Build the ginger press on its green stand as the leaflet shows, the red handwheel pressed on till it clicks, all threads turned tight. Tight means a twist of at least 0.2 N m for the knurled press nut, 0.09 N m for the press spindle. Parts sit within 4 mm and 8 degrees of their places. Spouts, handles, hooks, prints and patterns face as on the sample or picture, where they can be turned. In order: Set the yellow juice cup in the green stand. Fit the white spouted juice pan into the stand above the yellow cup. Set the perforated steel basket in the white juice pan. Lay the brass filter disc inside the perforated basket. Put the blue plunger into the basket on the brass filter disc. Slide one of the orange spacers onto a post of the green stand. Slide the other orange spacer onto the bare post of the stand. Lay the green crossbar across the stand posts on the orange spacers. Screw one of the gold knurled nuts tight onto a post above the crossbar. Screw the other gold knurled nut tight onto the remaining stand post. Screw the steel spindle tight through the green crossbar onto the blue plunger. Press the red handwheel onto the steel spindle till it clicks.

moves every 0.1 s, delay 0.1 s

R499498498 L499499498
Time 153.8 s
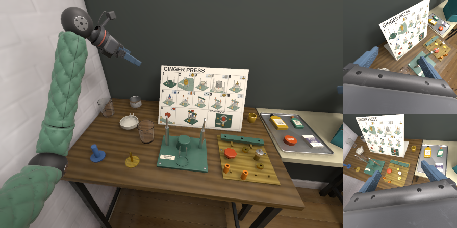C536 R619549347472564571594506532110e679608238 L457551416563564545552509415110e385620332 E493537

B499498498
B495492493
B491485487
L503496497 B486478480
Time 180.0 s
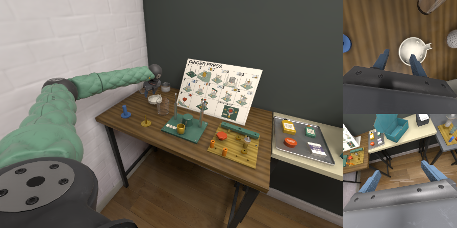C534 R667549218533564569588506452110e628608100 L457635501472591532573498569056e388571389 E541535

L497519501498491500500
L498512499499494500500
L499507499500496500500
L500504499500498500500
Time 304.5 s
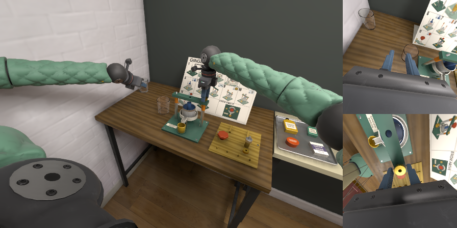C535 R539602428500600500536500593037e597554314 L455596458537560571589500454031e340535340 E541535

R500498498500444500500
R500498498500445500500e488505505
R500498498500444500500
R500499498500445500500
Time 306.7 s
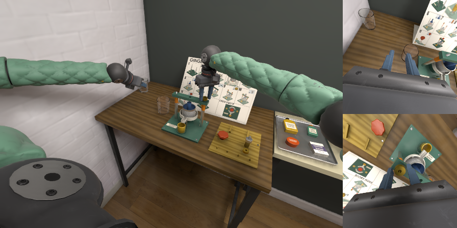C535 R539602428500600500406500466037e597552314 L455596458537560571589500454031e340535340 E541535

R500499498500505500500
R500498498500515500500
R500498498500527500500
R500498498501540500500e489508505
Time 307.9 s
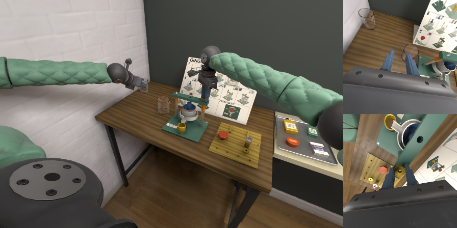C535 R539602428500600500492500600027e597554314 L456596458537560571589500454031e340535339 E541535

R501498497500555500500
R501498497500554500500e487507505
R501498496500555500500
R501498496500556500500
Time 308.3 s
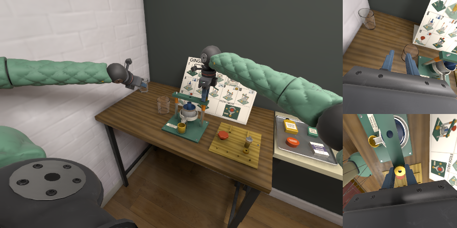C535 R539602428500600501567500574027e597555314 L456596458537560571589500454031e340535339 E541535

R501498496500556500500
R501498496500556500500
R500498496499555500500
R500498496499555500500e485509505
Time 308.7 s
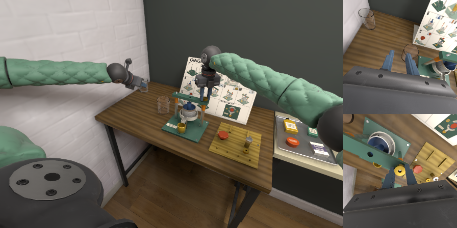C535 R539602428500600501600500500027e597555314 L455596458537560571589500454031e340535339 E541535

R500498496499556500500
R500498496499555500500
R500498496500555500500
R500498496500555501500
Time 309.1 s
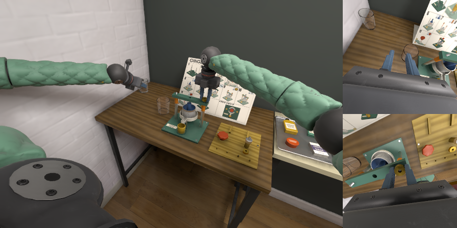C535 R539603428501600501567500426027e597558314 L455597458537560571589500454031e340535339 E541535

R500498496499555501500
R499498496499556501500
R499498496500556500500
R499498497500556500500
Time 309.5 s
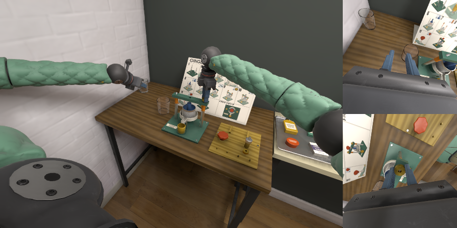C535 R539603428500600500490501400027e597559314 L455597458537560571589500454031e340535339 E541535

R499498497500553501500
R499498497500545501500
R500498497500534500500
R500498497500518500500
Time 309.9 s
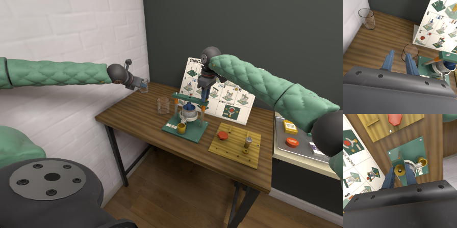C535 R539603428500600500431500428027e597560314 L455597458537560571589500454031e340535339 E541535

hold
R499498497500501500500
hold
hold
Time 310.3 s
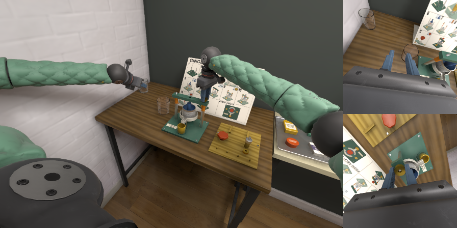C535 R539603428500600500427500432027e597560314 L455597458537560571589500454031e340535339 E541535

R500498497500500500500
hold
hold
hold
R500498497500497500510
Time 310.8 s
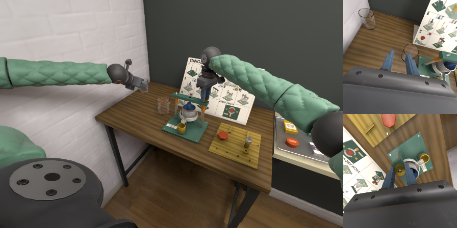C535 R539603428500600500426500433027e597560314 L455597458537560571589500454031e340535339 E541535

R500498497500493500500
R499498497500484500500
R499498498500473500500
R500498498500459500500
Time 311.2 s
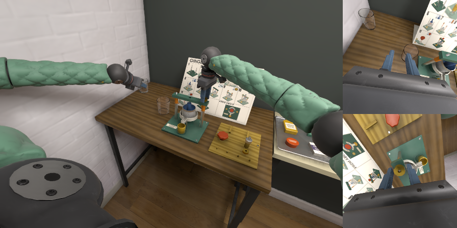C535 R539603428500600500444500417037e597560314 L455597458537560571589500454031e340535340 E541535

R500498499500450500500
R500498499500446500500
R500498498500445500500
R500498498500445500500
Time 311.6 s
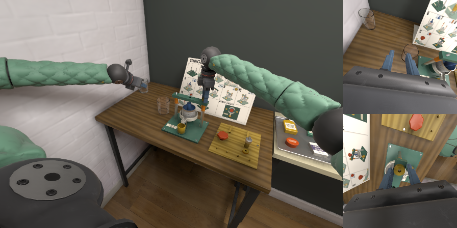C535 R539603428500600500519500402037e597558314 L455597458537560571589500454031e340535340 E541535

R500498498500445500500
R500498498501445500500
R500498498501444500500
R500499498500445500500e488504504
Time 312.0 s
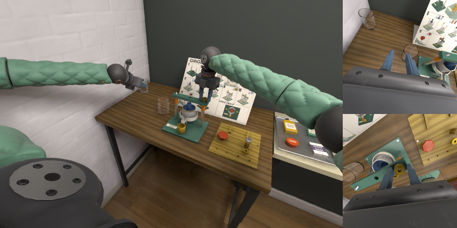C535 R539603428500600500585500448037e597556314 L455597458537560571589500454031e340535340 E541535

R500499498500445500500
R500499498500445500500
R500497498500446500500
R500497498500445500500
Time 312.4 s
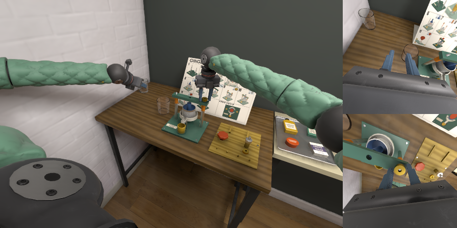C535 R539603428500600500596500527037e597556314 L455597458537560571589500454031e340535340 E541535

R500498498500445500500
R500498498500445500500
R500498498500444500500
R500498498500444500500
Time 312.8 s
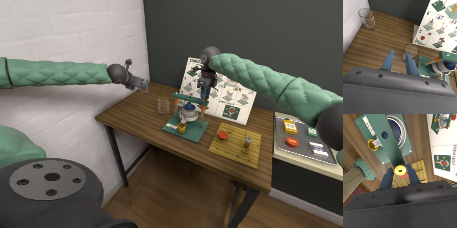C535 R539603428500600500545500589037e597554314 L455597458537560571589500454031e340535340 E541535

R501498498500444500500
R501498498500443500500
R500499498500444500500
R500499498500446500500
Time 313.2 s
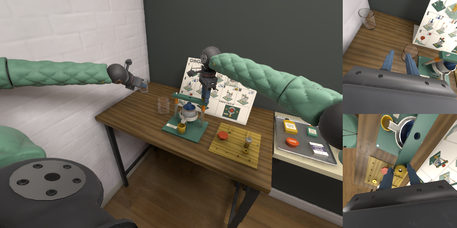C535 R539603428500600500464500593037e597553314 L455597458537560571589500454031e340535340 E541535

R500498498500445500500e488505506
R500498498500445500500
R500498498500445500500
R500498498500445500500
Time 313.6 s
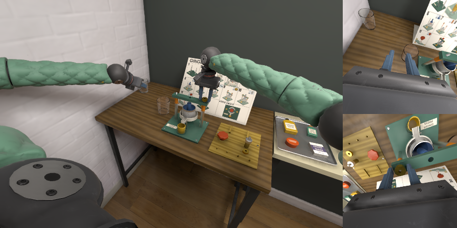C535 R539603428500600500407500536037e598553314 L455597458537560571589500454031e340535340 E541535

R500498498500446500500
R500498498500456500500
R500498499500468500500
R500499499500481500500
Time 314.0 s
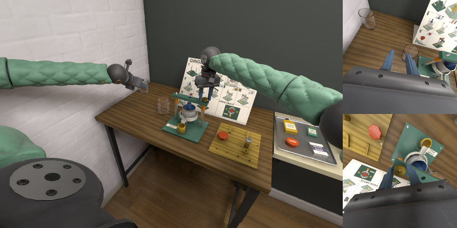C535 R539603428500600500404500471037e597553314 L455597458537560571589500454031e340535340 E541535

R500499498
hold
hold
R500498498500502500484
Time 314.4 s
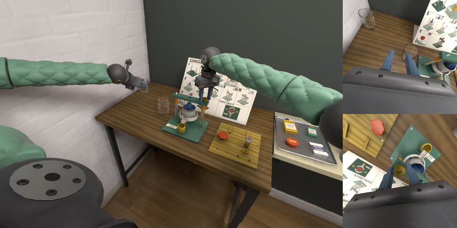C535 R539603428500600500406500465037e597553314 L455597458537560571589500454031e340535340 E541535

R500498498500506500500
R500498498500515500500
R500498498500527500500
R500498498500540500500
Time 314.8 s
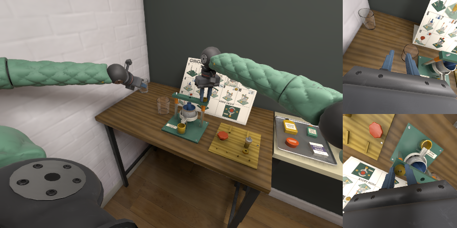C535 R539603428500600500401500487027e597552314 L455597458537560571589500454031e340535340 E541535

R500498498500550500493e488508505
R500498498501555500504
R500498498501556500500
R501498498500555500500
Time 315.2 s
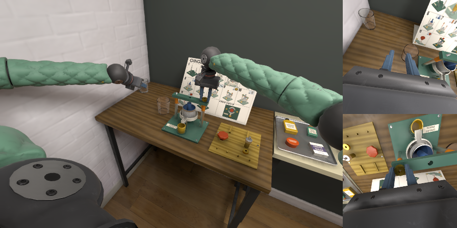C535 R539603428500600500421500561027e598554314 L455597458537560571589500454031e340535340 E541535

R501498498500555500500
R501498498500555500500
R501498497500555500500
R501498497500556500500
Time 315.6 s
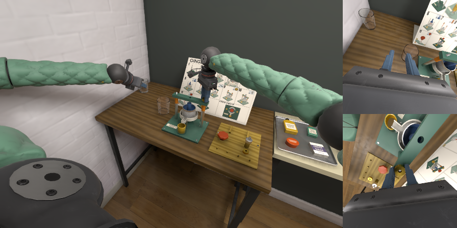C535 R539603428500600500491500600027e597554314 L455597458537560571589500454031e340535339 E541535

R501498497500556500500
R501498497500556500500e487507505
R501498497500555500500
R501498496500556500500
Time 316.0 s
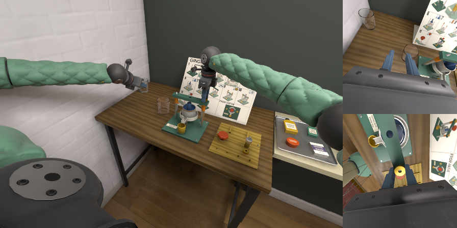C535 R539602428500600500567500574027e597554314 L456596458537560571589500454031e340535339 E541535

R501498496500556500500
R501498496500555500500
R501498496500555500500e487508505
R500498496499555500500
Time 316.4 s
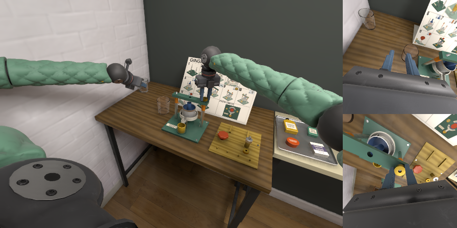C535 R539603428500600501600500500027e598556314 L455597458537560571589500454031e340535339 E541535

R500498496499555500500
R500498496500556500500
R500498496500556500500
R500498496499556500500
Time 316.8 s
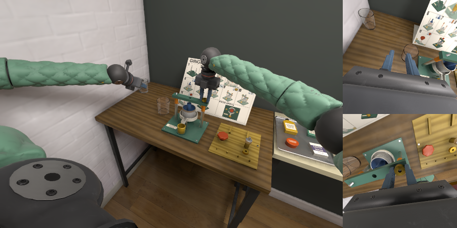C535 R539604428500600501567500426027e597557314 L455597458537560571589500454031e340535339 E541535

R500498496499556501500
R500498497500555501500
R500498497500555500500
R500498497500554500500e486509505
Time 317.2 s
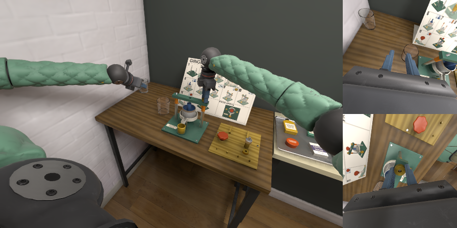C535 R539604428500600500491500400027e597558314 L455597458537560571589500454031e340535339 E541535

R500498497500554500500
R500498497500545501500
R500498497500534501500
R500498497500518500500
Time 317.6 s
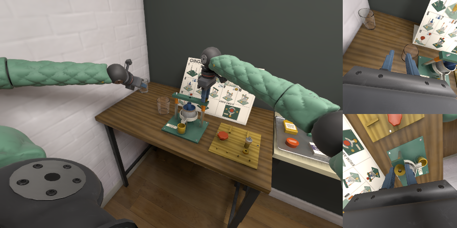C535 R539603428500600500431500427027e597560314 L455597458537560571589500454031e340535339 E541535

hold
R500498497500501500500
hold
hold
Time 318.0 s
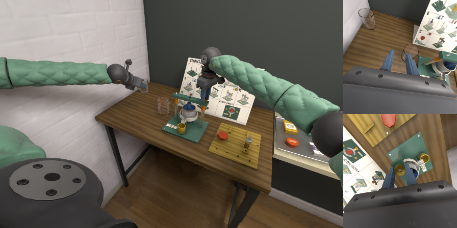C535 R539603428500600501427500432027e597561314 L455597458537560571589500454031e340535339 E541535

R500498497500500500500
hold
hold
hold
R500498497500497500510
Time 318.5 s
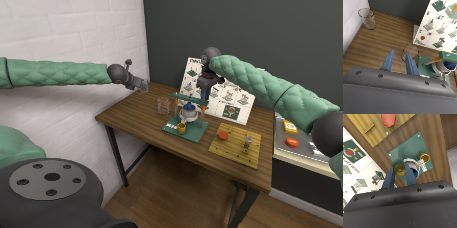C535 R539603428500600500426500432027e597561314 L455597458537560571589500454031e340535339 E541535

R500498497500493500500
R500498497500484500500
R500498497500473500500
R500498497500460500500
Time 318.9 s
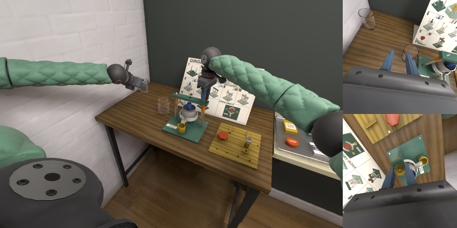C535 R539603428500600500443500418027e597560314 L455597458537560571589500454031e340535339 E541535

R500498497500449500500
R500498497500443499500
R500498498500444499500
R500498499500445500500
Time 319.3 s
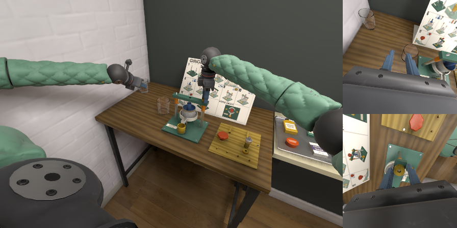C535 R539603428500600500519500402037e597558314 L455597458537560571589500454031e340535340 E541535

R500498499500445500500
R500499498500445500500
R500498497500446500500
R500498498500445500500
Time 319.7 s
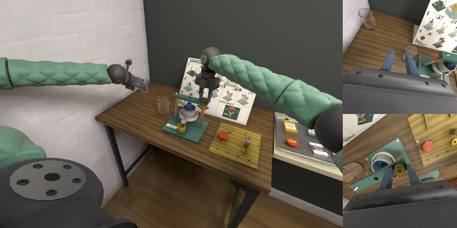C535 R539603428500600500585499448037e597556314 L455597458537560571589500454031e340535340 E541535

R500498498500445500500e487505505
R500498498500444500500
R500498498500444501500
R500498498500444500500
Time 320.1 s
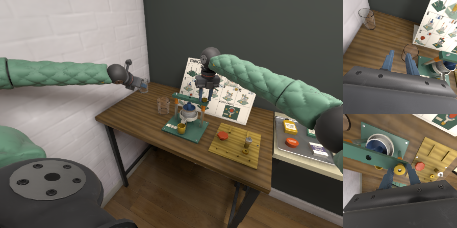C535 R539603428500600500596500527037e597556314 L455597458537560571589500454031e340535340 E541535

R500498498501444500500
R500498498500443500500
R501498498500444500500
R500498498500444500500
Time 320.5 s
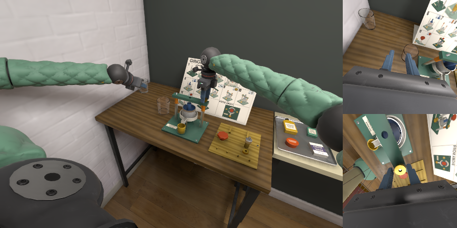C535 R539603428500600500544500590037e597555314 L455597458537560571589500454031e340535340 E541535

R500498498500445500500
R500498499500445500500
R500498499500444500500
R500498498500445500500
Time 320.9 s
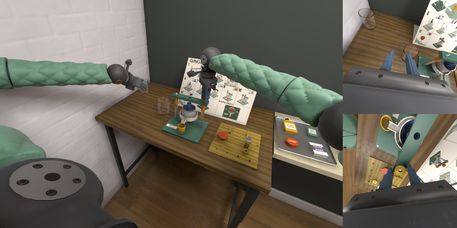C535 R539603428500600500464500593037e597553314 L455597458537560571589500454031e340535340 E541535

R500499498500445500500
R500499498500445500500
R500498498500445500500e487505506
R500498498500444500500
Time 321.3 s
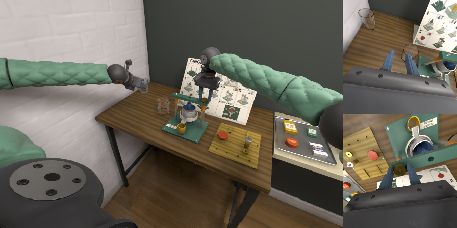C535 R539603428500600500407500537037e598553314 L455597458537560571589500454031e340535340 E541535

R500499498500446500500
R500498498500455500500
R500498498500467500500
R500498498500481500500
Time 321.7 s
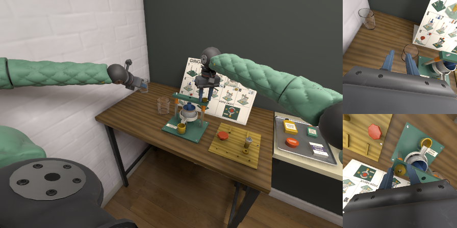C535 R539603428500600500404500471037e597553314 L455597458537560571589500454031e340535340 E541535

hold
hold
hold
R500498498500502500484
